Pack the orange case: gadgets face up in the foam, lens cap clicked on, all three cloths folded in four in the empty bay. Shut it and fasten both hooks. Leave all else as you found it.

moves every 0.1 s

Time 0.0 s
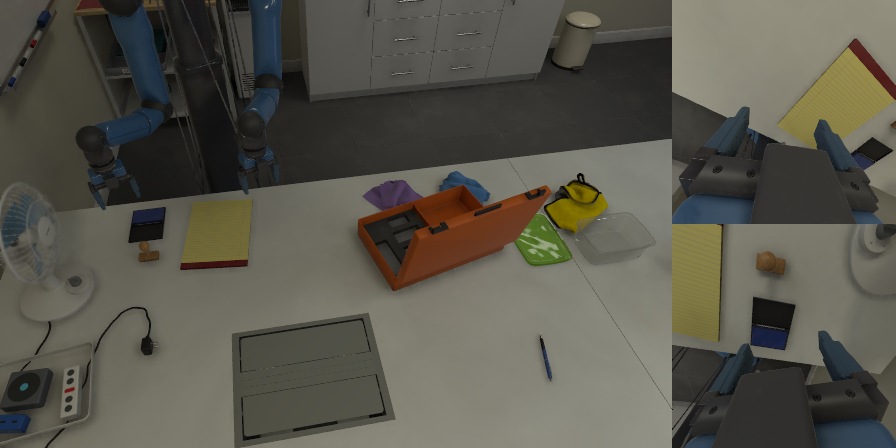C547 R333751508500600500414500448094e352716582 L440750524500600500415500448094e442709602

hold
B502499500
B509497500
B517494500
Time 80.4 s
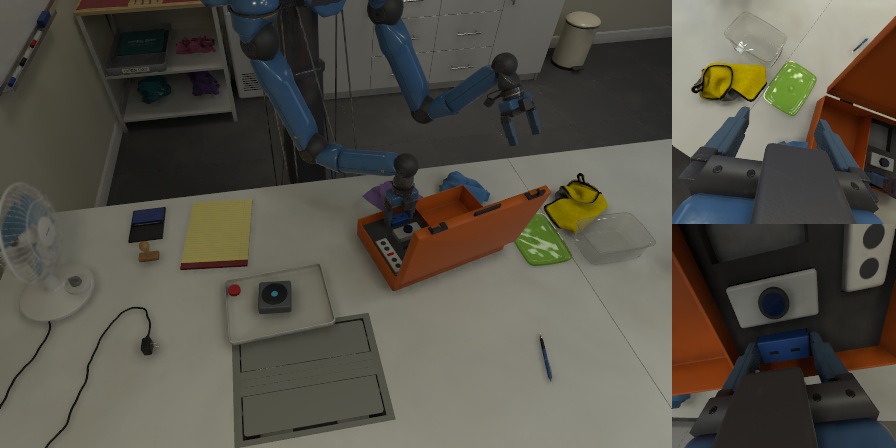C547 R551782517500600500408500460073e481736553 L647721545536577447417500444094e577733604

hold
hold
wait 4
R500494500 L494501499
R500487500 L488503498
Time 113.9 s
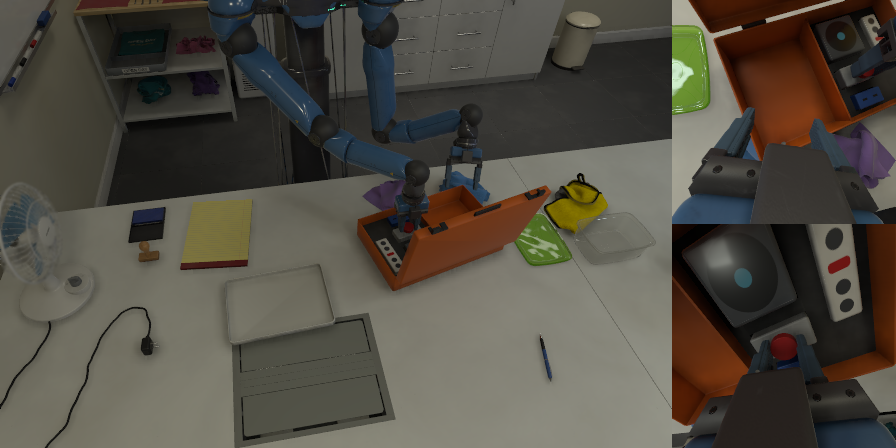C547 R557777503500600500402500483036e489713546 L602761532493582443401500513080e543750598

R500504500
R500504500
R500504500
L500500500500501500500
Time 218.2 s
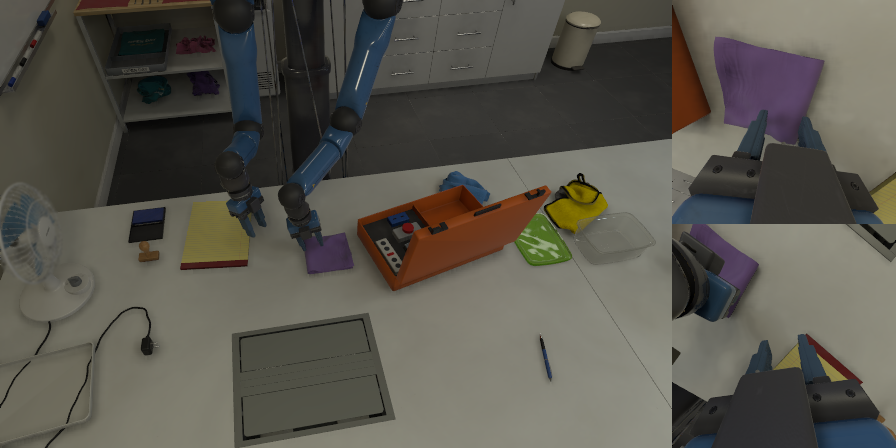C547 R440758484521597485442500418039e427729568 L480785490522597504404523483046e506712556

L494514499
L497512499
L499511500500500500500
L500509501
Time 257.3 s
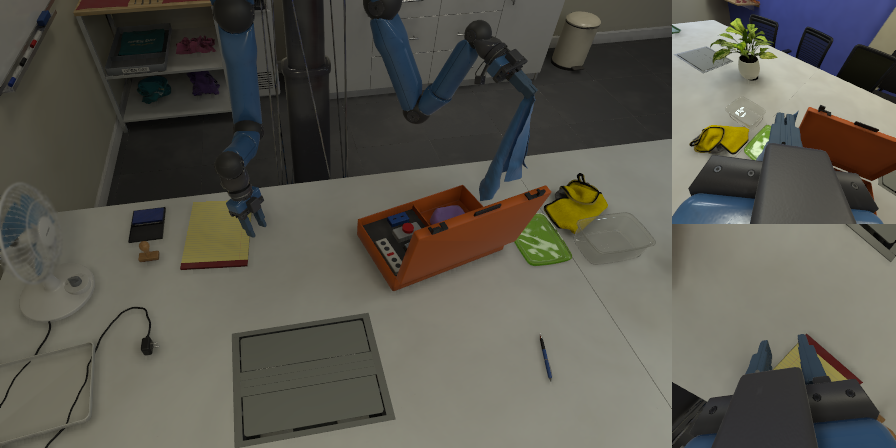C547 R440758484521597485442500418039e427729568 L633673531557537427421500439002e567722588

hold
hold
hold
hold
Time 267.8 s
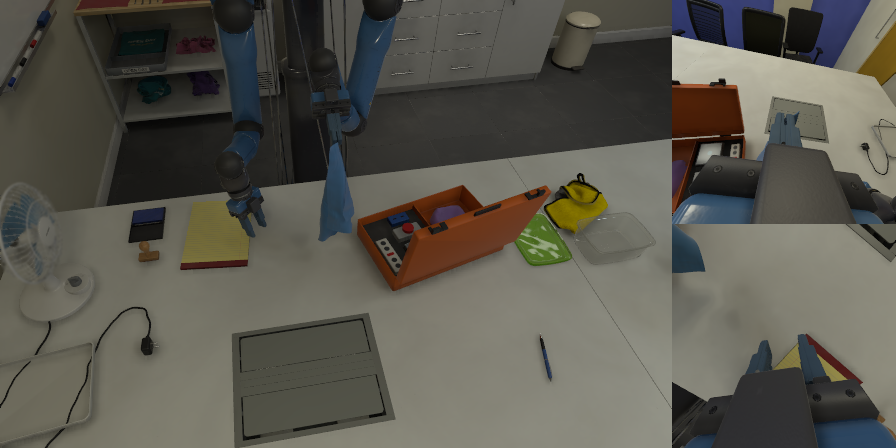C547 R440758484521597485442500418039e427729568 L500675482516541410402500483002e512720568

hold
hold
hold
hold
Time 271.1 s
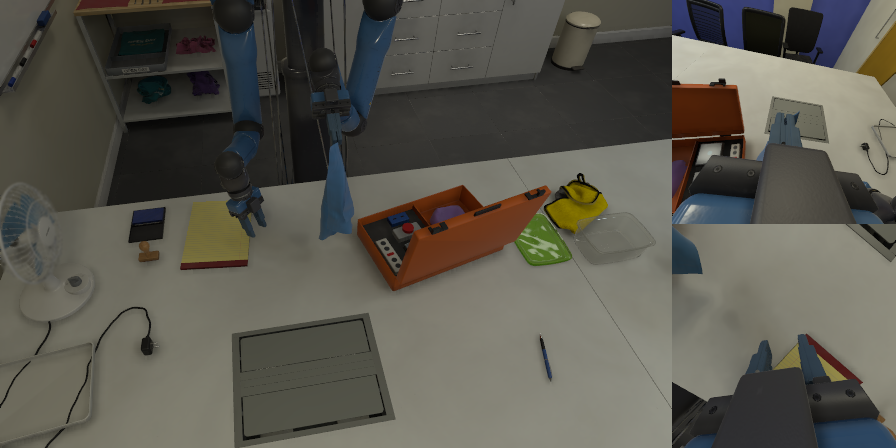C547 R440758484521597485442500418039e427729568 L500675482516541410402500483002e512720568

hold
hold
hold
R502498499499498498500
R505497497498496494500
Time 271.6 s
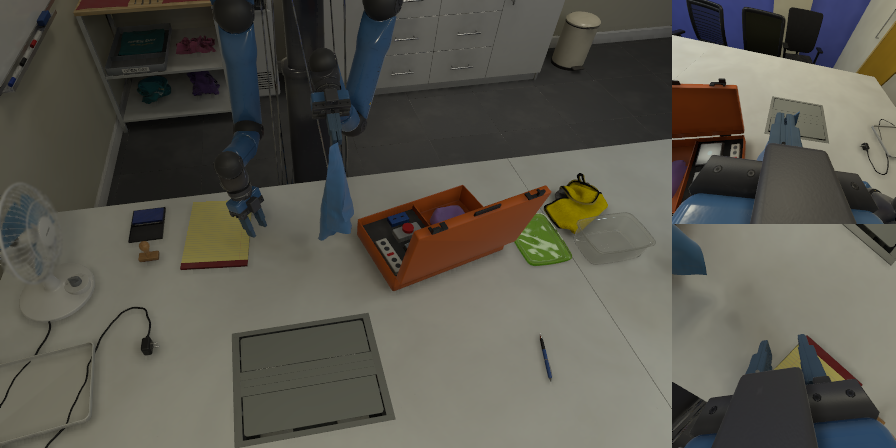C547 R441758483524596485444501417039e427729568 L500675482516541410402500483002e512720568

R508496495498494491500
R511494494497493488500
R512493494497492487500 L500500500
R511493494497492487500
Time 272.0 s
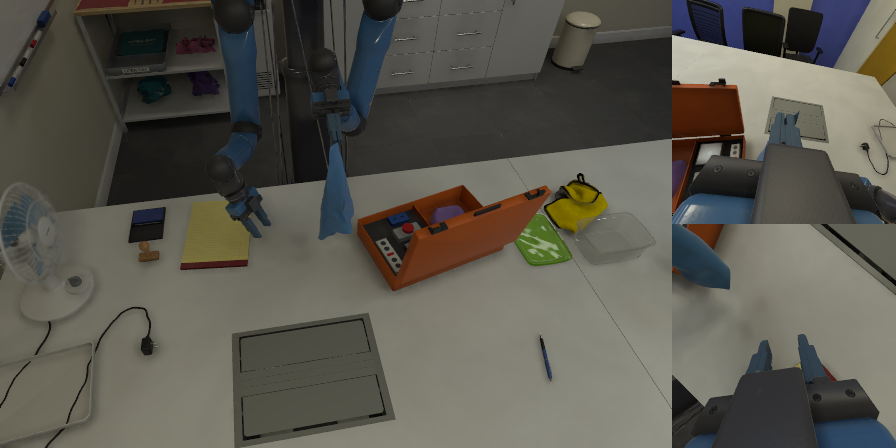C547 R446756481543589485454507411039e426728566 L500675482516541410402500483002e512720568

R512493494497492487500
R512493495497493487500
R511493495496493487500
R511493495496492487500
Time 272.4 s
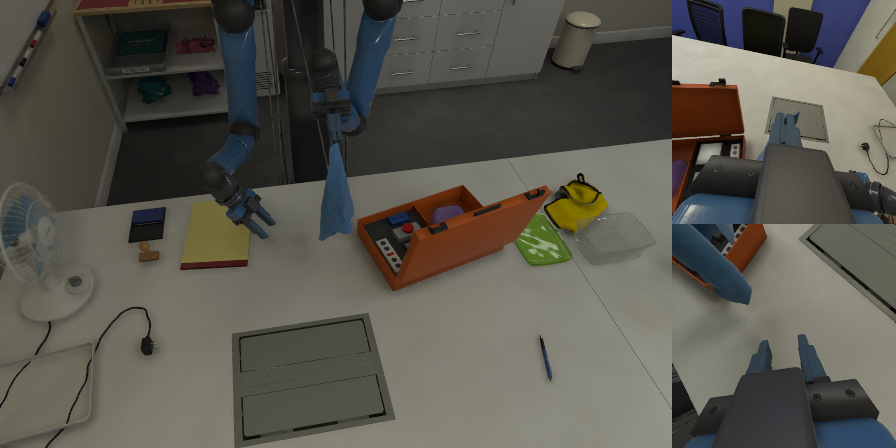C547 R451753478561578487467510406039e425728563 L500675482516541410402500483002e512720568

R511493495497492487500
R511493495497492488500
R510493495497492488500
R511492495497493487500
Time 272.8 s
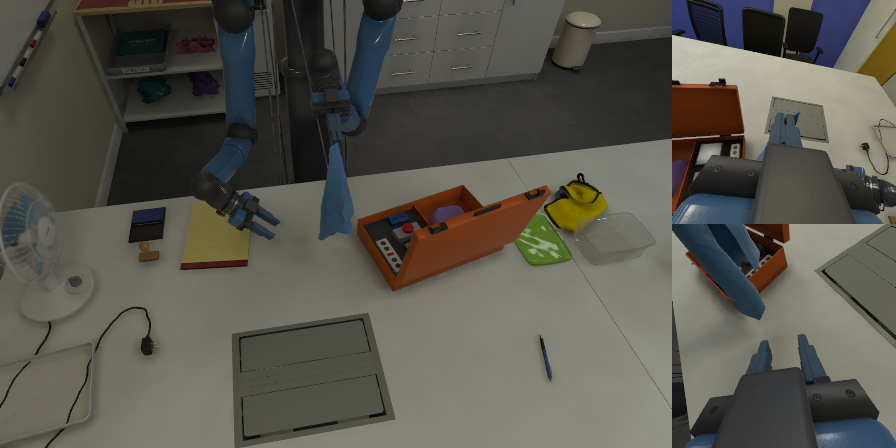C547 R456750476576564492481511402039e423726559 L500675482516541410402500483002e512720568

R511492495497493487500
R510492495497492487503
R510493495497492487500
R510492495496493487500
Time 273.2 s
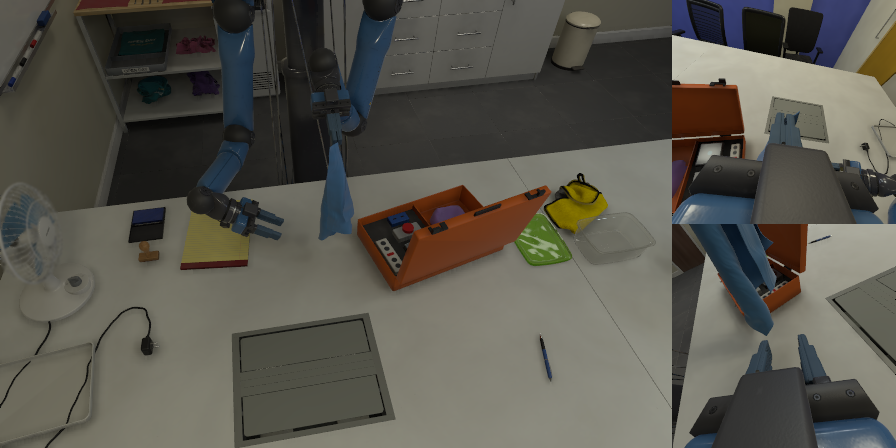C547 R460746474588547499495509401042e422724553 L500675482516541410402500483002e512720568

R509492496497493487500
R509492496497492488500
R509492496497492488500
R509492496497492488500
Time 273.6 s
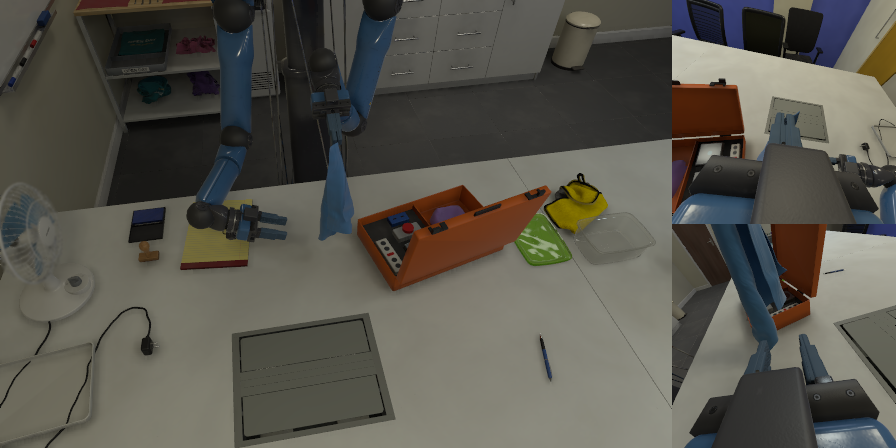C547 R464743472595532507506504400042e421722547 L500675482516541410402500483002e512720568

R507493497497494490500
R505495498498496493500
R503498500499498496500
R501499500
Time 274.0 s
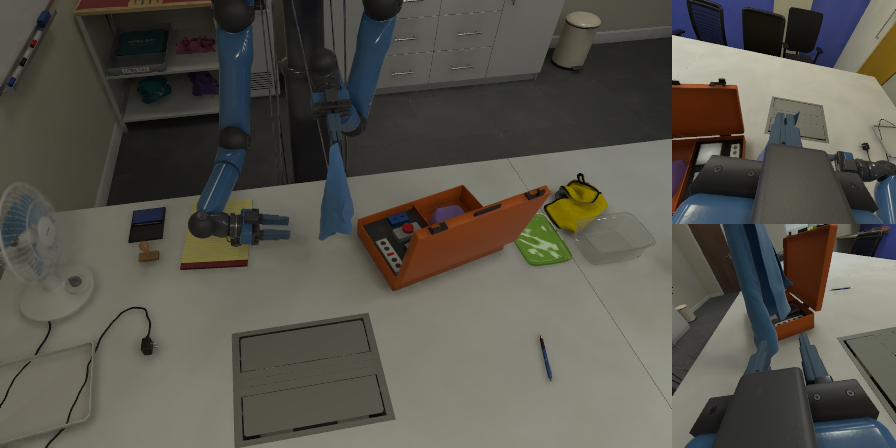C547 R466741471597520513513500401042e421719542 L500675481516541410402500483002e512720568

hold
hold
hold
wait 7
R506500502500501499496
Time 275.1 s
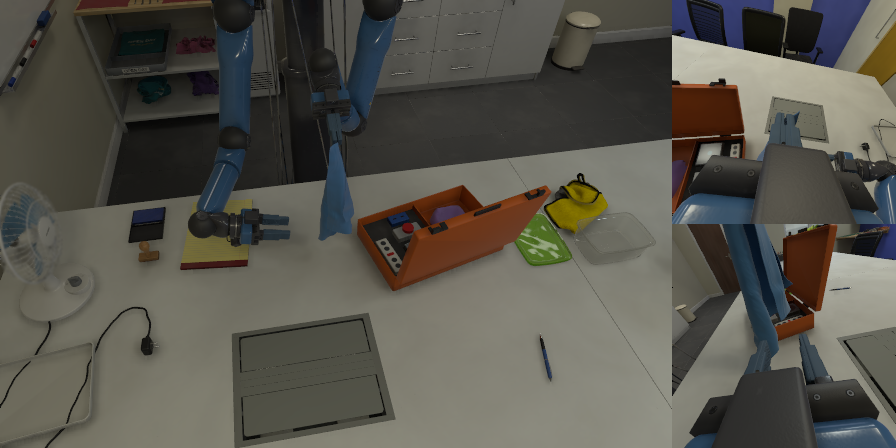C547 R467741471597520513513500401042e421719542 L500675482516541410402500483002e512720568

R512501503500503499492
R518501504500505499500
R522502505500507498488
R525502506500508497500
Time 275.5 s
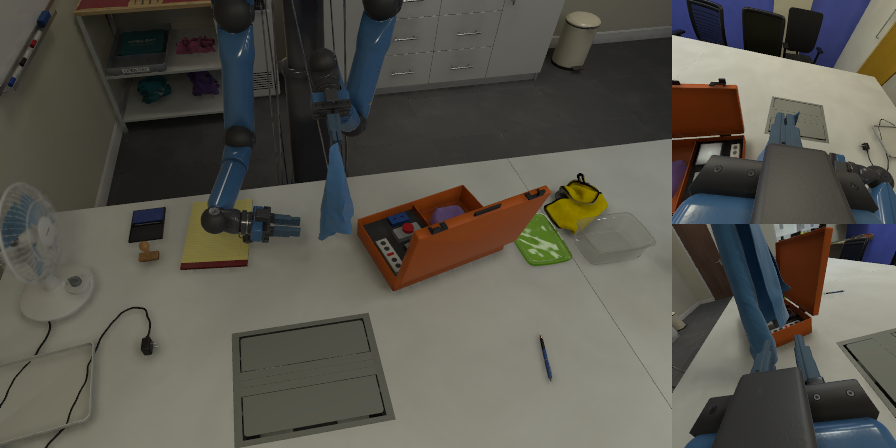C547 R474742473598519506506500400030e424722548 L500675482516541410402500483002e512720568

R525502505500508497500
R524502505500507498500
R523502505500506498500
R521502503500505498500
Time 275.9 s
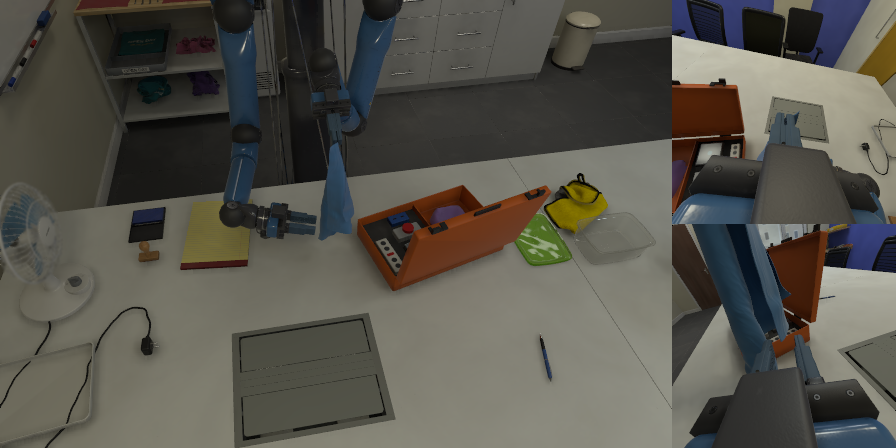C547 R486743475599515495495500400030e427726557 L500675482516541410402500483002e512720568

R518502501500503499497
R517502500
R516502499500500500496
R515502498
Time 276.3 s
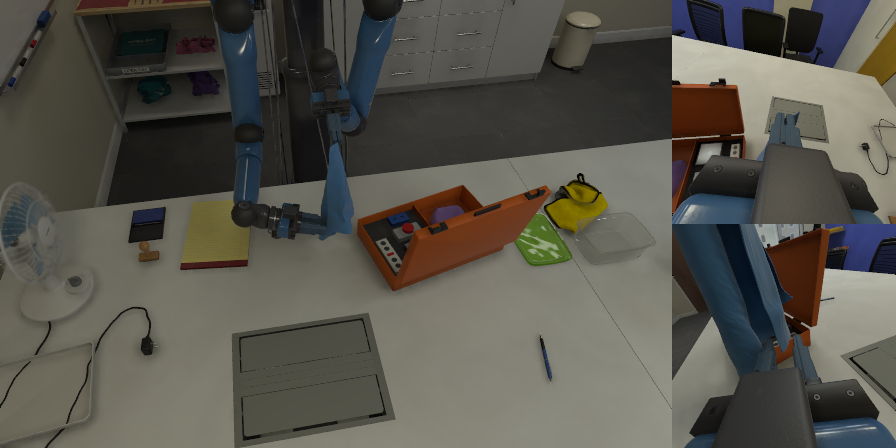C547 R494744475599514493493500400026e429726558 L500675482516541410402500483002e512720568

R514502499500500500493
R511501499
R507500500
hold
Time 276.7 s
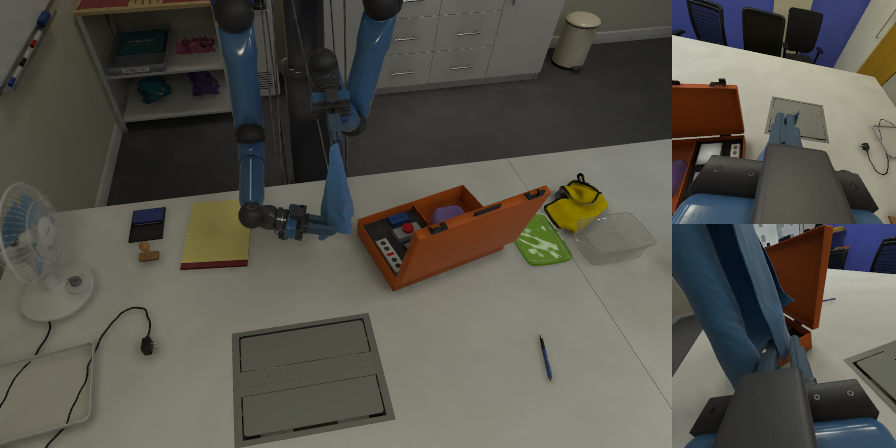C547 R498745474599514493493500400019e430726557 L500675482516541410402500483002e512720568

hold
R500500500500500500494
hold
hold
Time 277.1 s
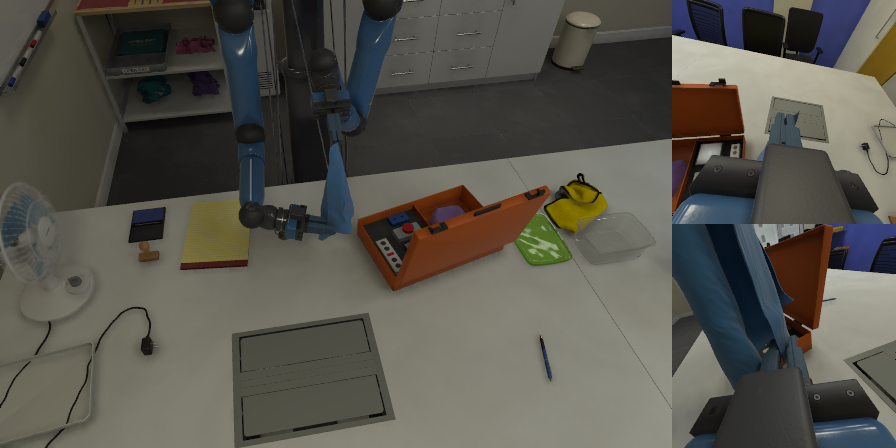C547 R498745474599514493493500400013e431726557 L500675482516541410402500483002e512720568

R500500500500500500495
hold
hold
R500500501500500500495
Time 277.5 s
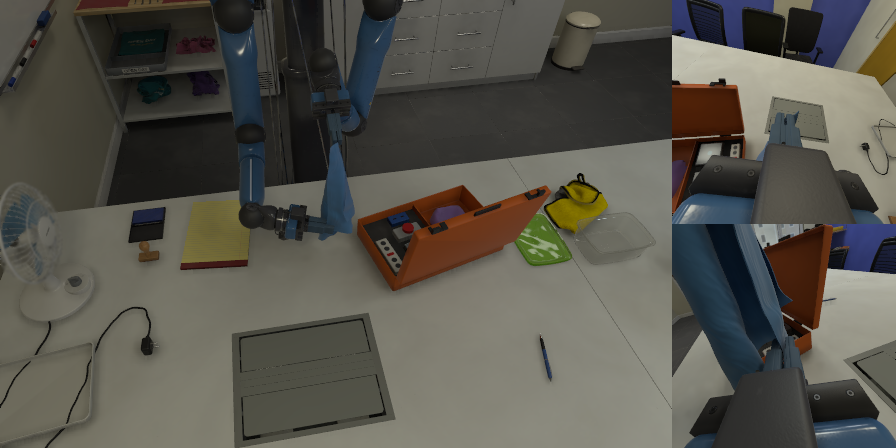C547 R498745474599514493493500400002e431726557 L500675482516541410402500483002e512720568

hold
hold
R500499500
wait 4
R497499499499501502500 L501501500500503499500
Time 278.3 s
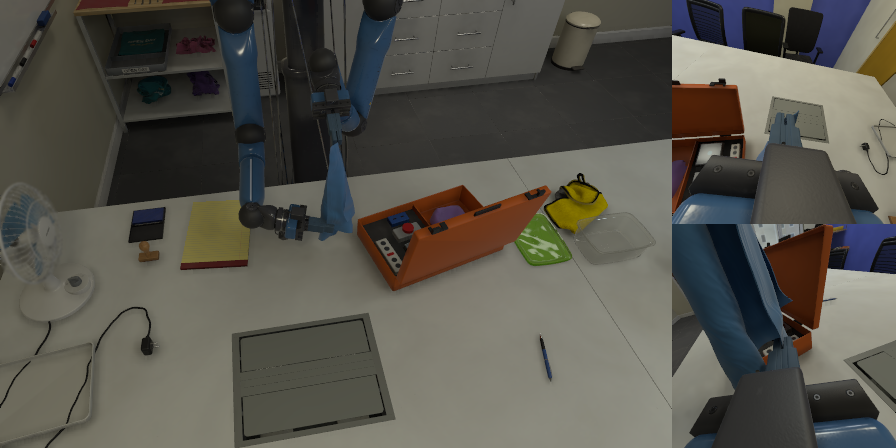C547 R498745475599514493493500400002e431726557 L500675482516541410402500483002e512720568

R493498497498501505500 L502501499499506498500
R489497496497501508500 L503502498499508496500
R487497495496501510500 L504503498499510495500
R486497494496502511500 L505504498499512495500
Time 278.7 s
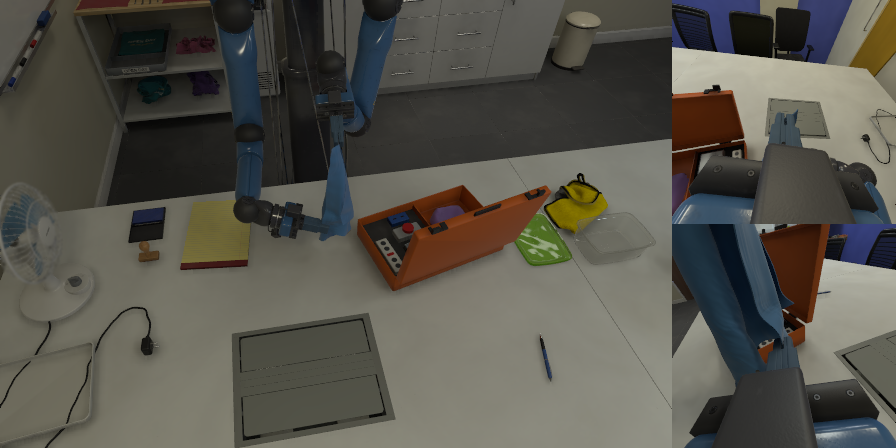C547 R493744473596525491492495400002e430726558 L502676481507539408400505494002e516722570

R485496494496502511500 L505503498499512494500
R484495494496502511500 L505504498500511494500
R484494494496501511500 L505504498500511495500
R484494494496501511500 L506505497499512495500
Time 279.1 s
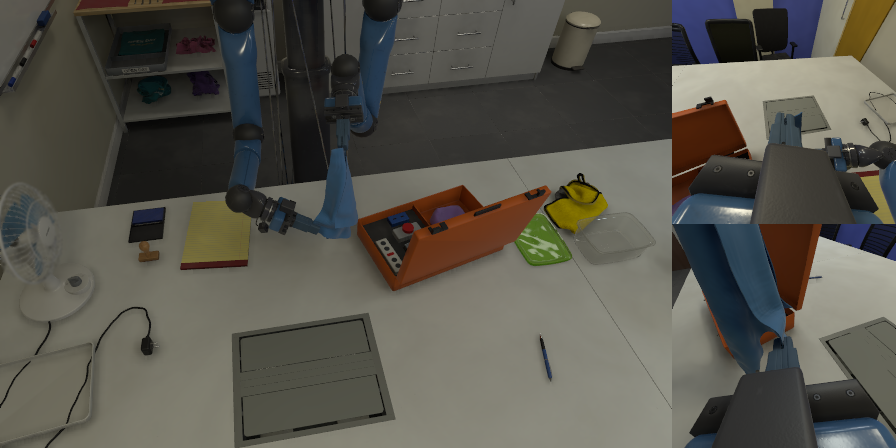C547 R486742470591540486490487401002e429726558 L504678480494539408402514512002e522724572

R483493494495502511500 L507505497499512494500
R483493494495502511500 L507505498499512494500
R484493494496501511500 L506506498499512495500
R484491494496501511500 L506507498500511495500
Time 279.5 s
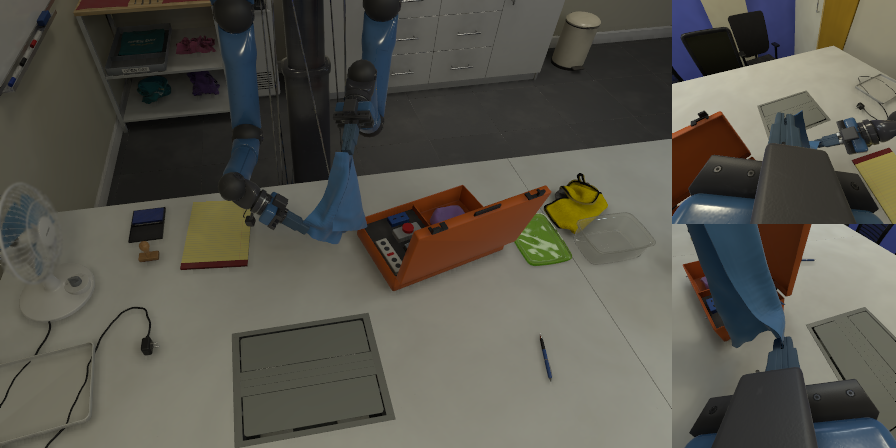C547 R479739467582554481491479403002e428726556 L507681478481538410407523530002e527725574

R483490494496502511500 L506508498500511494500
R482490494496502511500 L507510497499511494500
R483489494496501510500 L507510497499511495500
R484489494496501511500 L506510498500512495500
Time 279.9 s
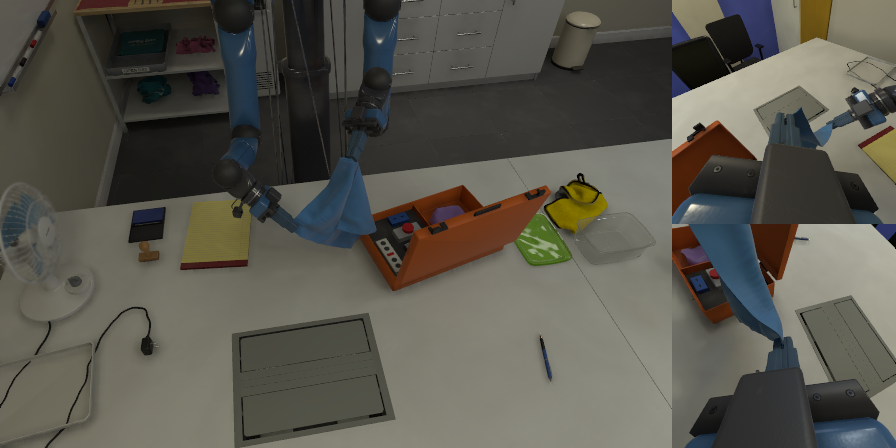C547 R471734464572565475493472404002e428725554 L510685477469540414416530544002e531726575

R484489495495502511500 L505512498500512494500
R485488495495502511500 L504513497499511494500
R486488495496501511500 L504514497499511494500
R487488495496501511500 L504514497499512494500
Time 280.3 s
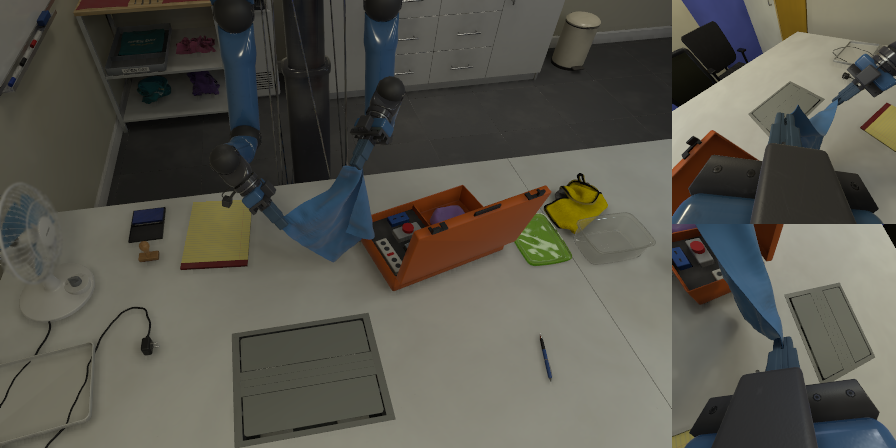C547 R464729462559574469496464407002e428723550 L512691476458542420428538558002e535726575

R487488495496502511500 L503514497500512495500
R487488495496502511500 L502515496500511495500
R488489496496501511500 L501516496499511494500
R490490496495501511500 L500516497499512494500
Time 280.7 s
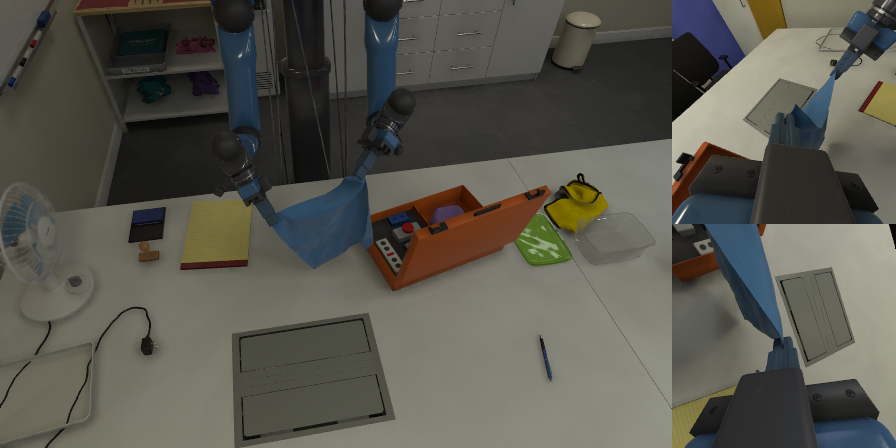C547 R458724460545581463500458409002e429722547 L513697474448546428443544569002e537726574

R491490496495502511500 L499516497500512494500
R490490496496502511500 L499516496500511494500
R491491496496501511500 L500516496500511494500
R491492496496501511500 L499516497499511495500
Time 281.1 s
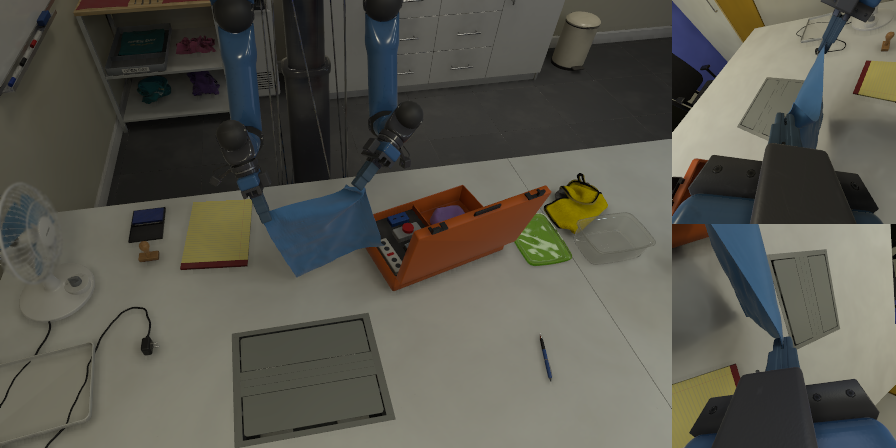C547 R454720458530585456506452412002e431721545 L512705472440550438460549578002e538724571

R492492496496502511500 L498515497499512495500
R492492497495502511500 L498515496500512494500
R492492497495501511500 L498514496500511494500
R494494497497501509500 L498511498499509495500
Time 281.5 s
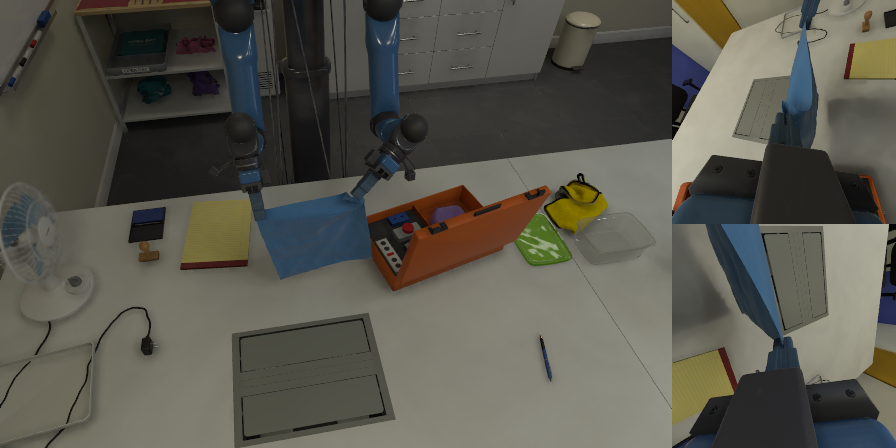C547 R451716456515585450512448415002e433720544 L511712471434555449479552583002e539723567

R496496498498501506500 L499508498499506497500
L500504499500503499500
R499499500499500501500 L500501500
hold
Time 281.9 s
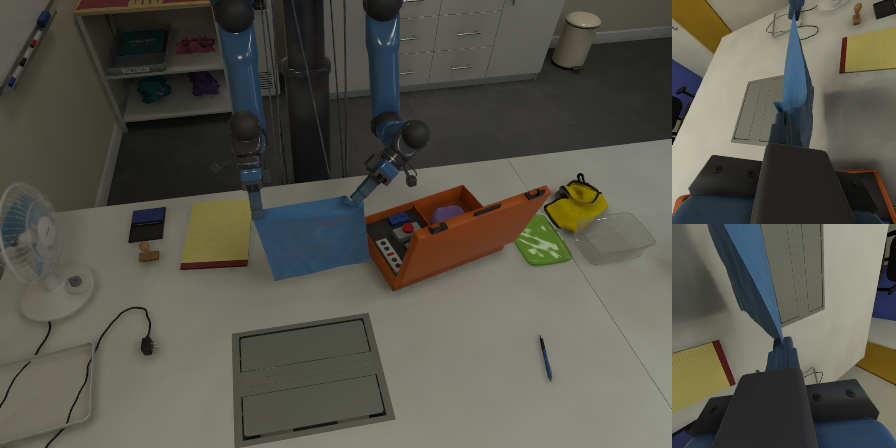C547 R449715456509585448514447416002e434720544 L511714470433556452485553583002e540722566

hold
hold
hold
hold
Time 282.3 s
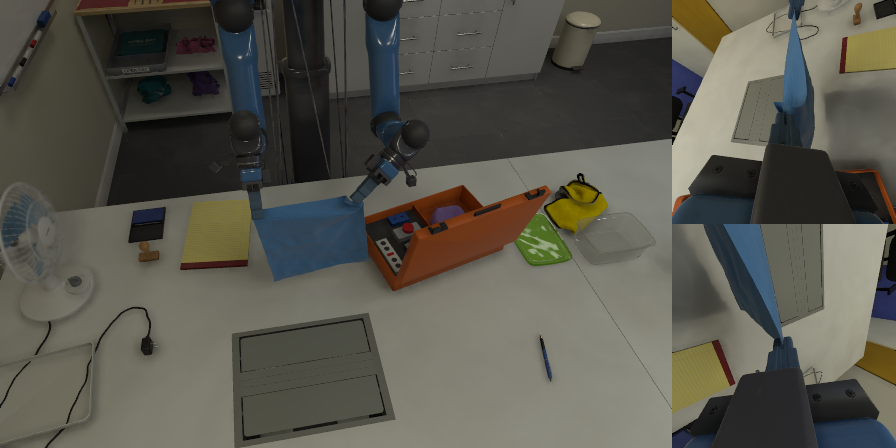C547 R449715456509585448515447416002e434720544 L511714470433556452485553583002e540722566

hold
L500499501
hold
hold
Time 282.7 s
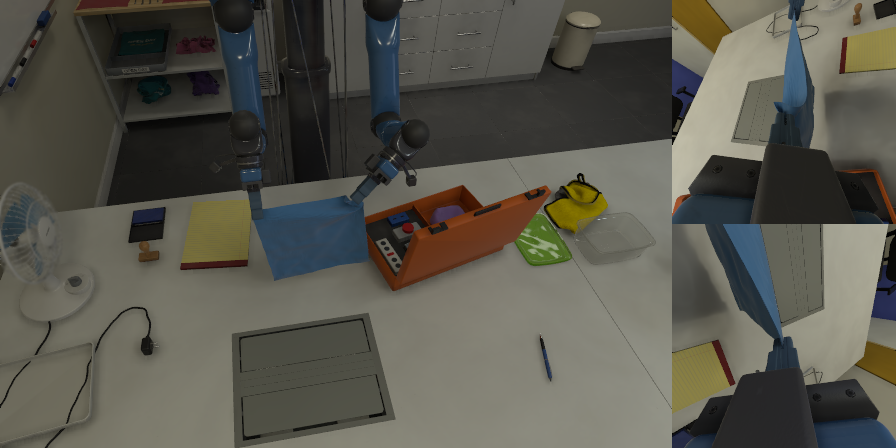C547 R449715456509585448515447416002e434720544 L511714470433556452485553583002e540722566

hold
hold
hold
hold
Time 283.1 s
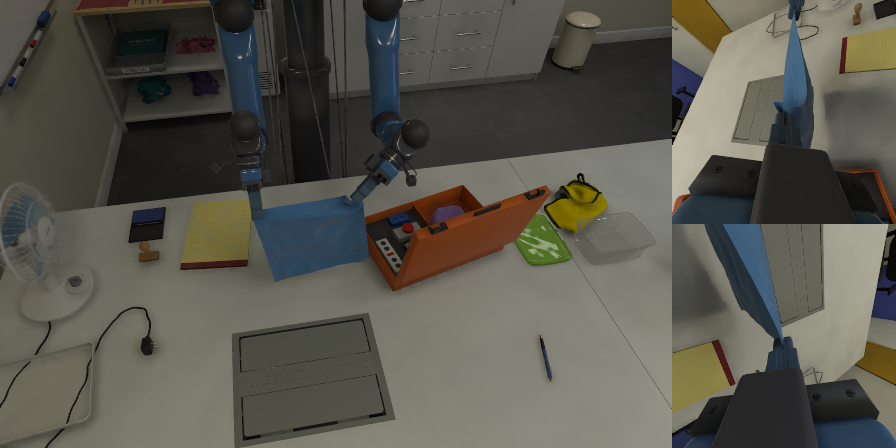C547 R449715456509585448515447416002e434720544 L511714470433556452485553583002e540722566

hold
hold
hold
hold
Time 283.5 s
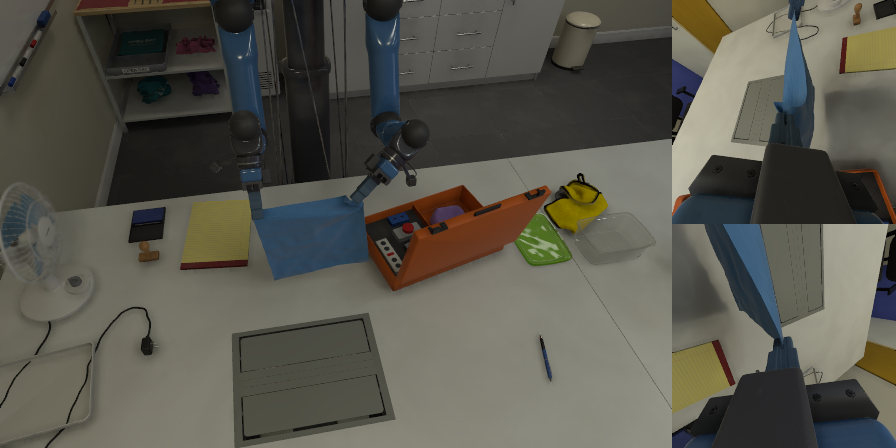C547 R449715456509585448515447416002e434720544 L511714470433556452485553583002e540722566

hold
hold
hold
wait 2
R500500501 L500501500
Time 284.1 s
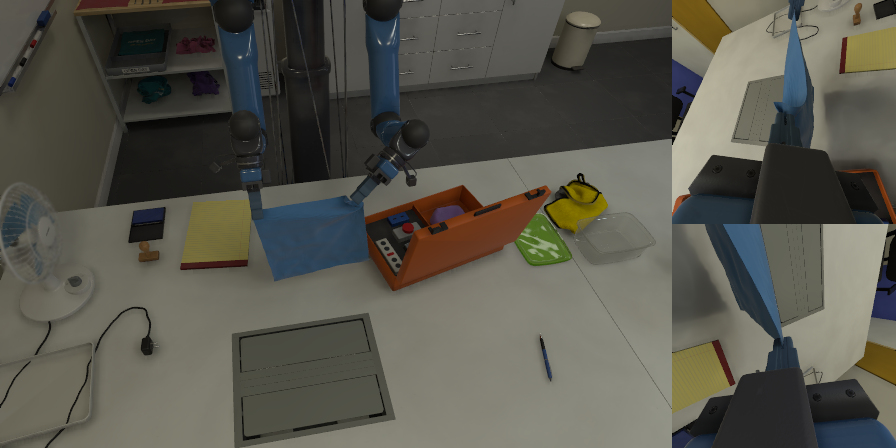C547 R449715456509585448515447416002e434720544 L511714470433556452485553583002e540722566

R500502502 L500504501500500499500
R499505504501500500500 L500509503501500499500
R497508508 L500515505501500499500
R496509510501500500500 L500519506502499499500
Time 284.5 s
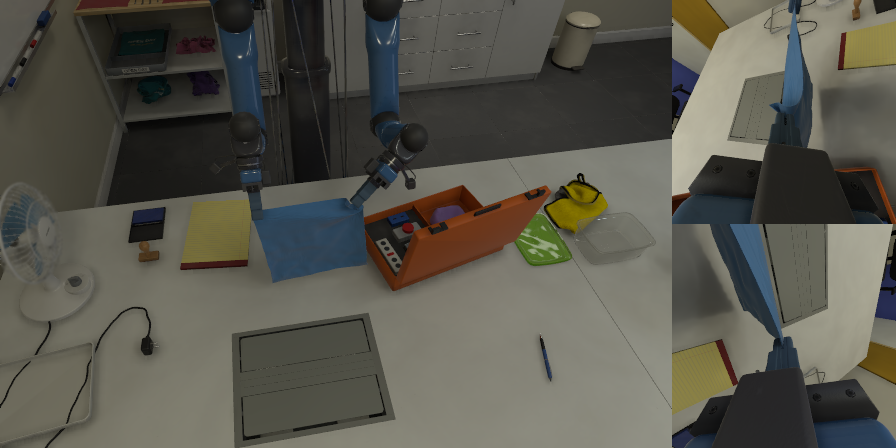C547 R449718458509585449514448416002e434721546 L511719471434558453485552584002e539723568

R496510510501500500500 L500520507502499499500
R497511510501500501500 L500520507
R497511511502500501500 L500520508501499498500
R497512512 L499519510502499498500
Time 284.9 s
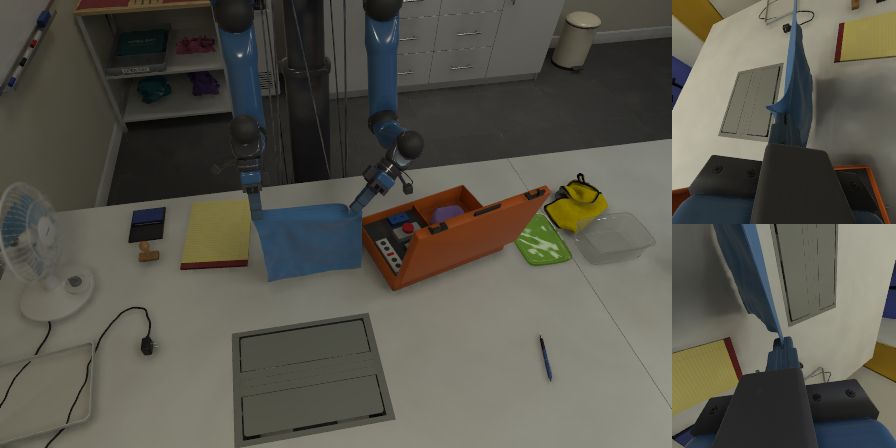C547 R447723463509587451515450414002e433724551 L511728475435560453485550585002e538725574

R496513514502500500500 L498516513503499499500
R496514516 L498515516503499499500
R497514517502500501500 L498514516502499498500
R497513516502500501500 L497514516502499498500
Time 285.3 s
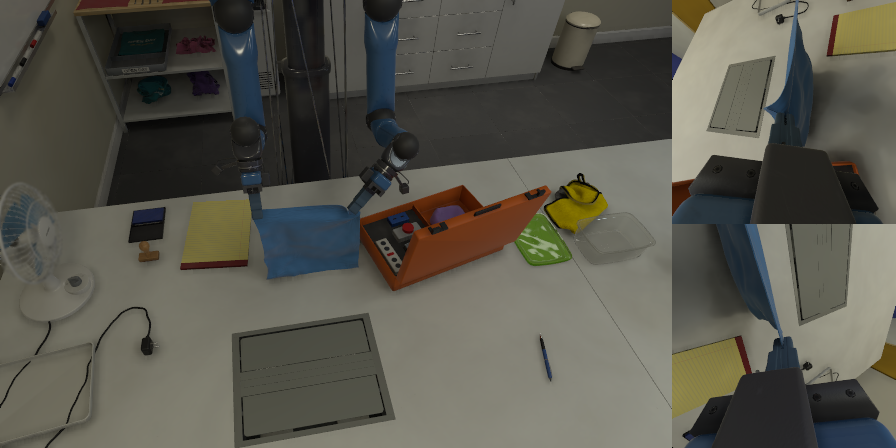C547 R446730470508588454515453413002e431726559 L510735481437563454484547587002e537728581

R497513516502500500500 L497514517502500498500
R497514517502500500500 L498514517502500499500
R497514517502500501500 L498514517503499499500
R497513517502500501500 L497513517503499499500
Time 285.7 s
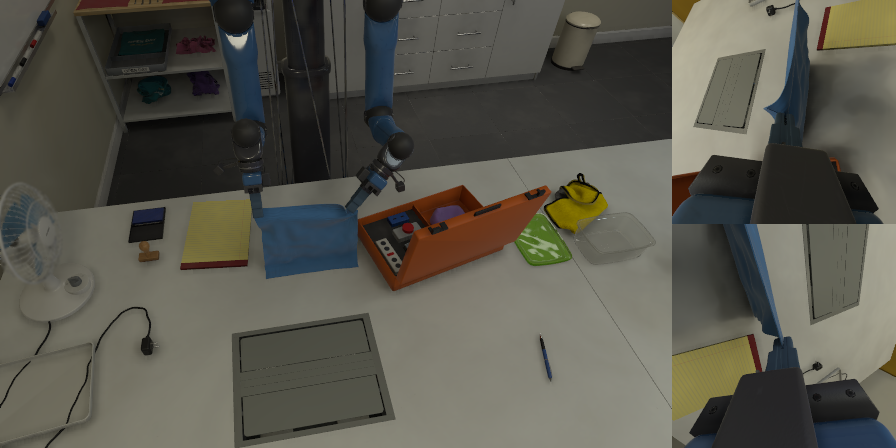C547 R445736477507590456515456412002e430728567 L508741489439566456484544588002e535729589

R497513517502500500500 L497513517502500499500
R497513517502500500500 L498514517502500499500
R497514517503500501500 L497514517503499499500
R496514517503500501500 L497514517504499499500
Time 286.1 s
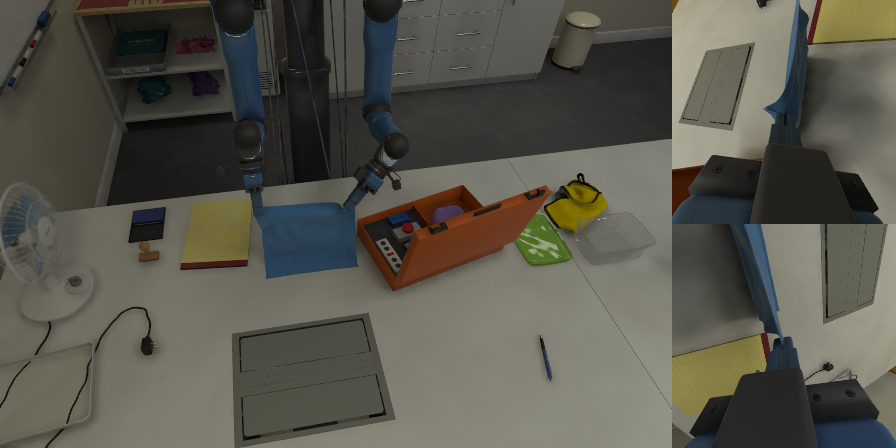C547 R443742485507591460515459410002e429730575 L507748496440568458484541590002e534730597

R497514517503500501500 L498514517503500499500
R497514517503500501500 L498514517503500499500
R497513517503500500500 L497514517504500499500
R497513517503500500500 L497514516504500499500
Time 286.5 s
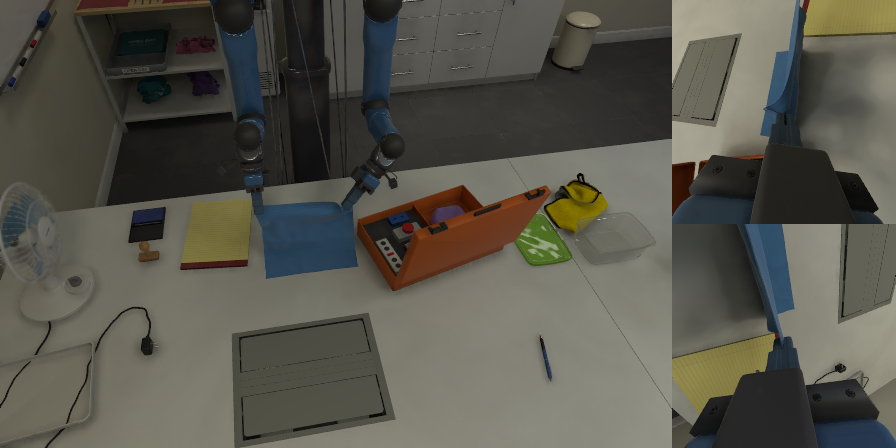C547 R442748492507593464515463408002e428730583 L506754504441571462484537592002e533730603

R497514517503499501500 L498514517503499499500
R497514517503499501500 L498513517503499499500
R497513517503500501500 L497513517503500499500
R496513517503500501500 L497514518504500499500
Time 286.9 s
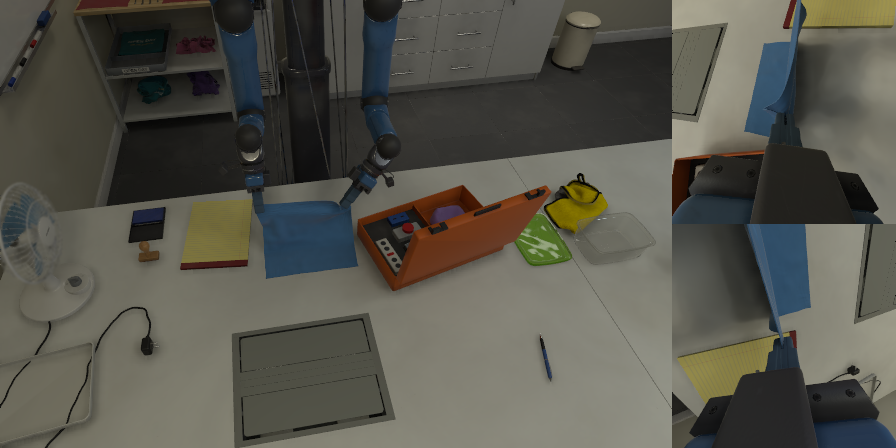C547 R441755500505595468516467407002e426730591 L504760511442573464484533593002e533730610

R496513518504500500500 L497514518504500499500
R497513518504500500500 L497513517503500499500
R497513517503500501500 L498513517503499499500
R497513517503500501500 L498513517504499499500
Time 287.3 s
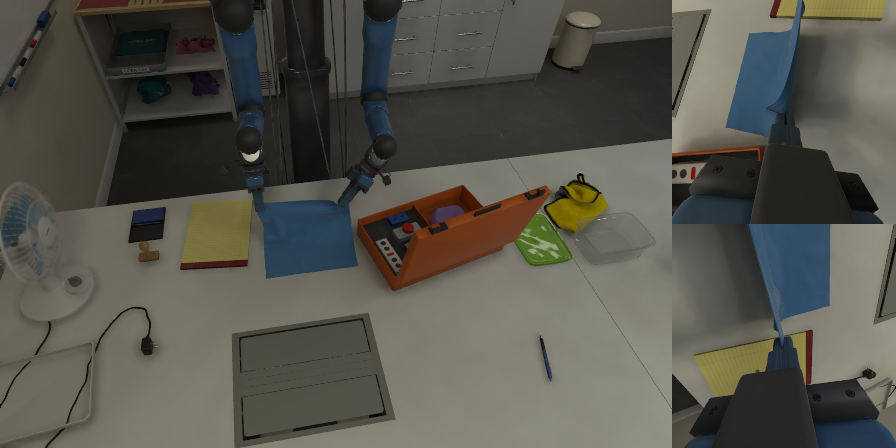C547 R440760507505596472516472406002e425729598 L503766518443575467483529594002e533729617

R497513518503500501500 L497513518504500499500
R496512519504500501500 L497512518504500499500
R496512519504500501500 L497512519504499499500
R497512518504500501500 L497512519504499499500
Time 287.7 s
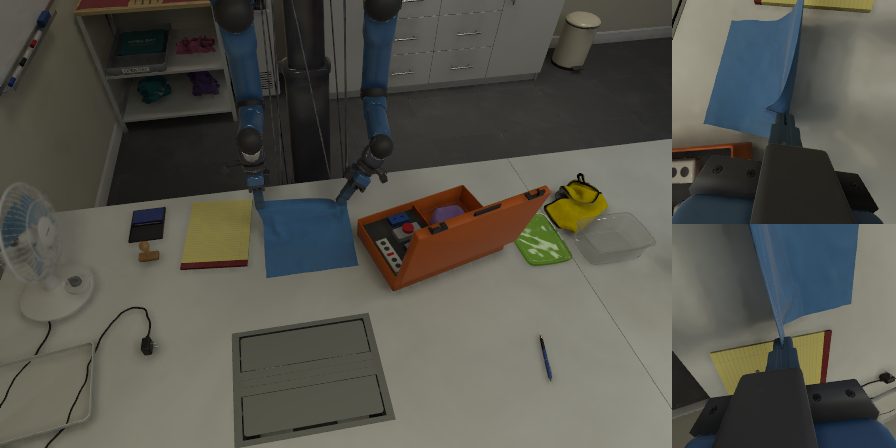C547 R438766516504597478517478404002e424728605 L501772527444578472483523596002e533728623

R497512518504500500500 L497512519504500498500
R497511518503500500500 L498511518504500498500
R497509515503500501500 L498509514503500499500
R498506510 L499507510502500499500
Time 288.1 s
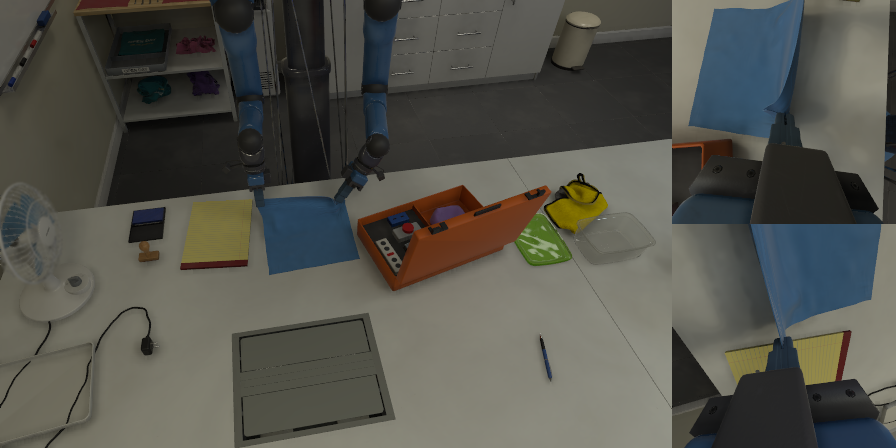C547 R437771523503598482517482403002e423727611 L500776534446580475483519597002e534727628

R499503505 L500504506502500499500
hold
hold
R501498496502500500500 L501498496502500499500
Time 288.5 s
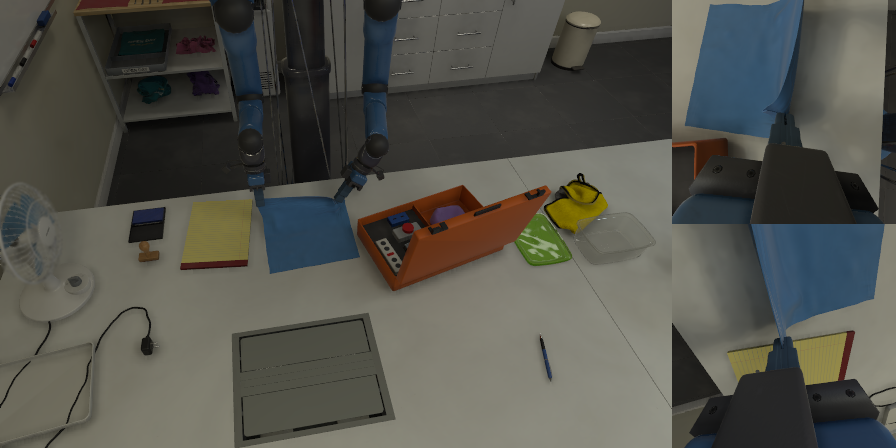C547 R437771524503598483517483403002e423726612 L500777535446581477483517597002e534727629

R502497492503500501500 L502497492503499499500
R502496486504500501500 L503496489505499498500
R503496483506500501500 L504494486507500497500
R504496481506500501500 L504494484508500497500
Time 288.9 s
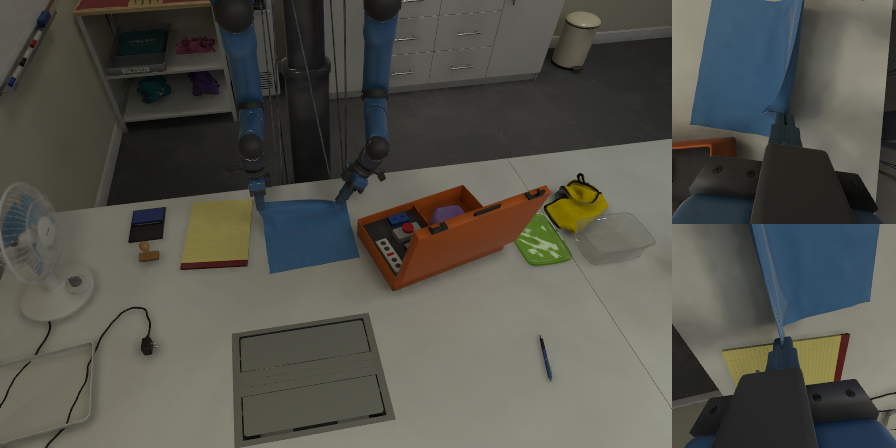C547 R438770517502599490517490402002e425729602 L501775530449584483483509598002e534729621

R505495481506500501500 L504495484507499497500
R504497482506500501500 L504497485506499497500
R504500482505499501500 L504498485506499497500
R504502482505499501500 L504500485505499498500
